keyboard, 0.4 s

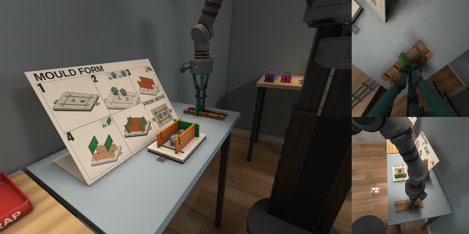R 112 248 769, 1 100 1, -85 0 53, 11. Camera 307, -1 39 92, 100 3 0

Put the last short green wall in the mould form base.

> r33 q2 x11
